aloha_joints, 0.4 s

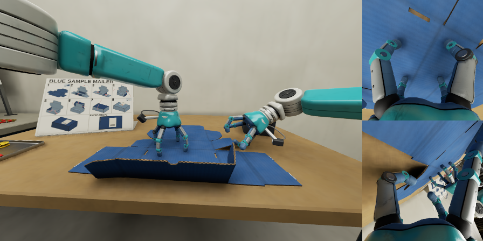R joints 59 49 -54 69 124 -61 -73, 575 -173 43, 8 81 -58, 6 58 81, 34, tips 0 -24 111, 95 0 109, 0 23 111, -96 0 109. L joints 91 16 -86 49 97 -79 -66, 567 41 14, 0 0 -100, 44 90 0, 106, tips 0 60 123, 60 0 123, 0 -59 123, -59 0 123. Torso joints 366. Base. Head 0 14. Camera 170 -1 207, 97 0 -25, 0 -100 0
[1.592, 0.281, -1.499, 0.858, 1.692, -1.371, -1.147, 0.84, 0.000, 0.060, 0.123, 0.060, 0.000, 0.123, 0.000, -0.059, 0.123, -0.059, 0.000, 0.123, 1.033, 0.850, -0.936, 1.199, 2.162, -1.064, -1.266, 0.27, 0.000, -0.024, 0.111, 0.095, 0.000, 0.109, 0.000, 0.023, 0.111, -0.096, 0.000, 0.109, 0.366, 0.000, 0.000, 0.000, 0.001, 0.249]

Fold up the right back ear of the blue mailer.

[1.585, 0.270, -1.509, 0.853, 1.683, -1.361, -1.142, 0.85, 0.000, 0.060, 0.123, 0.057, 0.000, 0.124, 0.000, -0.061, 0.123, -0.059, 0.000, 0.123, 1.038, 0.836, -0.934, 1.195, 2.166, -1.064, -1.262, 0.27, 0.000, -0.024, 0.111, 0.097, 0.000, 0.108, 0.000, 0.024, 0.111, -0.096, 0.000, 0.108, 0.365, 0.000, 0.000, 0.000, 0.002, 0.249]
